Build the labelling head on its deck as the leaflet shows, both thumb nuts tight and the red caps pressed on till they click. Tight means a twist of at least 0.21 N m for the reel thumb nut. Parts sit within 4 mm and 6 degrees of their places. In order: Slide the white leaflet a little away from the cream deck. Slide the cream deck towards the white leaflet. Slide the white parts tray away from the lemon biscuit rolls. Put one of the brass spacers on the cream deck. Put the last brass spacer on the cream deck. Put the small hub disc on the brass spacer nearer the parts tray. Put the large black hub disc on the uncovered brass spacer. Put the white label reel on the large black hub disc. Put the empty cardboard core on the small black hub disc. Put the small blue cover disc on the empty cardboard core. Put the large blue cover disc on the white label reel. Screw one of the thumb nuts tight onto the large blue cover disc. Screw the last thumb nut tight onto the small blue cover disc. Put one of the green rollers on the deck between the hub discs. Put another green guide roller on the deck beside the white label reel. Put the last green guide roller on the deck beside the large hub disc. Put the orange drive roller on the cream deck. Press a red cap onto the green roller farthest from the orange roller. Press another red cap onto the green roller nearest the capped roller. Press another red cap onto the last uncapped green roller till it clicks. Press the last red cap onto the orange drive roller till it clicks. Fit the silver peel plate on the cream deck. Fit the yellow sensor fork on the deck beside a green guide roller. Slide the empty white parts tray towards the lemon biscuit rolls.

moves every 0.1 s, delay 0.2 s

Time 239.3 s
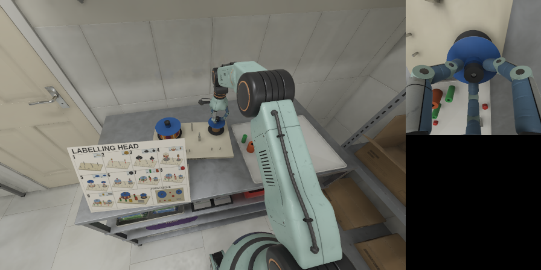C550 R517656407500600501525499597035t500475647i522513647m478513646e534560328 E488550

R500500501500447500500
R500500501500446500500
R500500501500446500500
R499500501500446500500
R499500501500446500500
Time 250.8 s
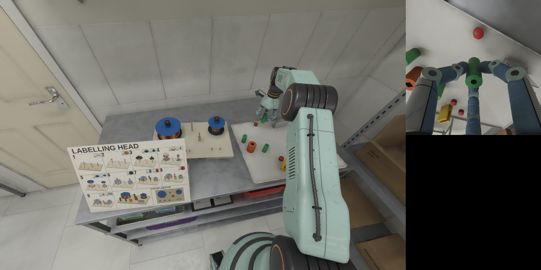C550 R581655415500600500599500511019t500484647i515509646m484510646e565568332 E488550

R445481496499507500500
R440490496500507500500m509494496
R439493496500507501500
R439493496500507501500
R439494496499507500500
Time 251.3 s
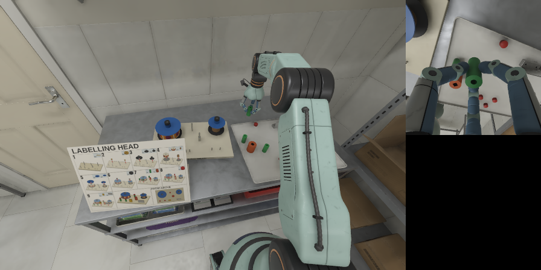C550 R552644412500600500600500500019t500484647i515509646m484510646e551558328 E488550

R439494496499507500500
R439494496500507501500t500507496
R440494496500507501500
R440494496500507501500
R440495497500506500500
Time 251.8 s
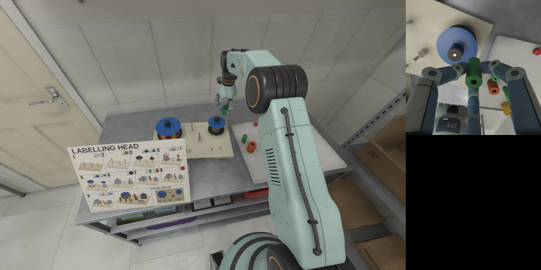C550 R519640410500600500599500486019t500484646i515509646m484510646e535557327 E488550

R439495497500506500500
R443501496500507501500
R450509496500507501500
R464519498500505500500
R477526499
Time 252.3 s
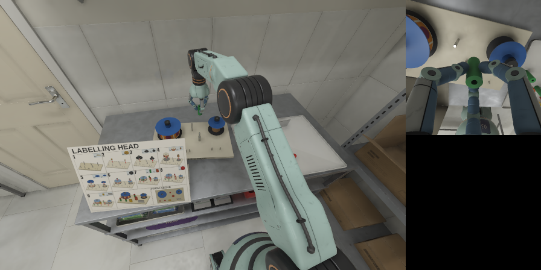C550 R488640407500600500596500474019t500484646i515509646m484510646e520566327 E488550

R489526500
R496521500
R499512500
hold
hold
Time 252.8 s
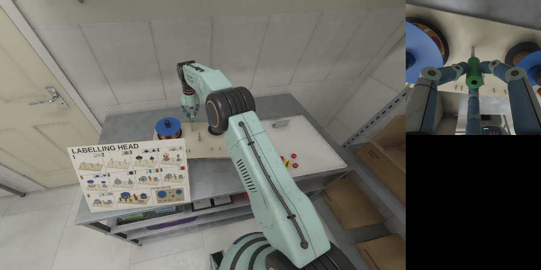C550 R481652407500600499596499472019t500484646i515509646m484510646e516573329 E488550

hold
R500501500
R500503500
R500505500499500500500
R499505500
R499505500499500499500
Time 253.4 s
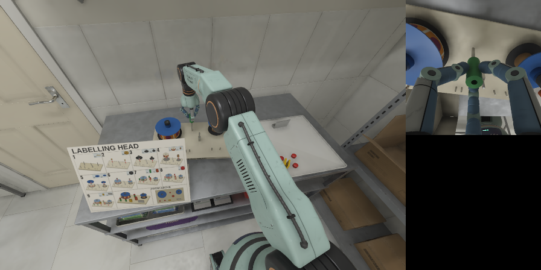C550 R481653407500600499596499472019t500484646i515509646m484510646e516574329 E488550

R500505500
R500505500
R500504500
R500504500
R500505500
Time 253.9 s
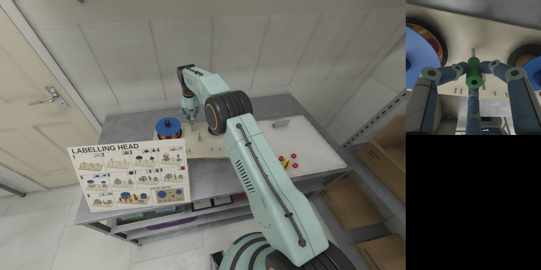C550 R481655407501600498596498472019t500484646i515509646m484510646e515576330 E488550

R500504500t500507498i492495496m510494495
hold
hold
hold
R500511500
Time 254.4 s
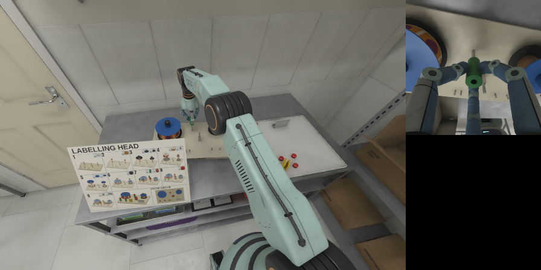C550 R481657407501600498596498472019t500484647i515509646m484510646e515577330 E488550

R500522500
R500527500
R500525500
R500521500
R500515500t500505497i494497497m507496496
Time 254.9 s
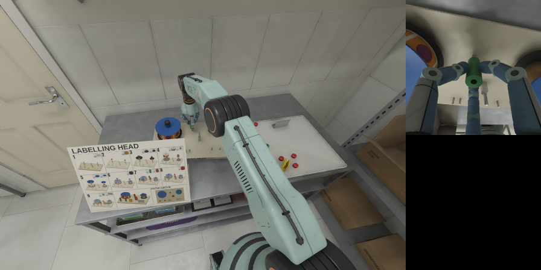C550 R481668406501600498596498472019t500484647i515509646m485510646e514581331 E488550

R500508500t500502499i498499499m502499499
Rt500499500i501500500m499500500
Rt500497500i503501500m497501500
Rt500495500i504502500m496502500
Rt500491500i506504500m494503500
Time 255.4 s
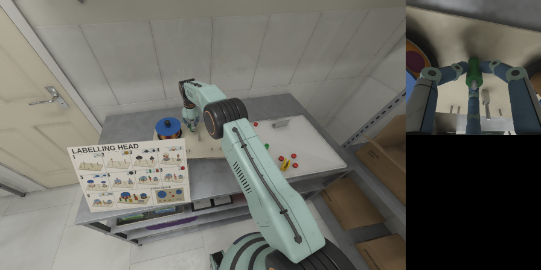C550 R481671406501600498596498472022t500482647i517510646m483510646e514583332 E488550

Rt500494500i503502500m497502500
Rt500497500
Ri500500501
hold
Rm500499500
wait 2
R500487500
R500473500
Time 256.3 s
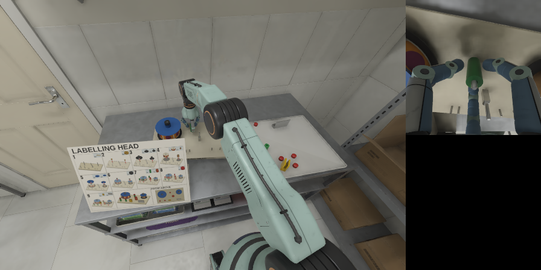C550 R481671406501600498596498472034t500475647i521512647m479512646e514583332 E488550

R504461499
R510456498499499500500t500499500i501500500m499501501
R525459495500492500500
R540469491500486500500m500501500
R551483488500483500500
